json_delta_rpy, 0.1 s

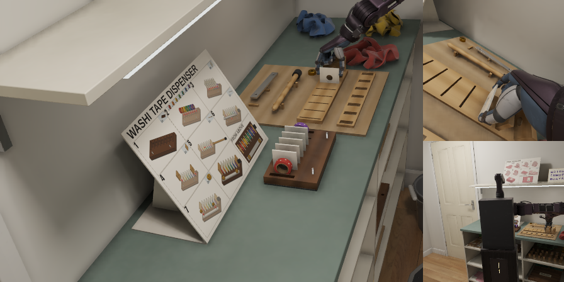R 451 -377 56, 7 24 -97, 95 -30 0, 37, tips 13 5 105, 13 73 106, 6 37 57, -8 33 52, -17 33 47. Base. Camera 530 1129 785, 18 -83 -53, -98 -12 -14

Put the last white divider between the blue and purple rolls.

{"arm": {"grip": 0.28, "middle": {"middle_x": 0.0, "middle_y": 0.1, "middle_z": -1.2}, "little": {"little_x": -0.5, "little_y": 0.0, "little_z": -1.6}}}
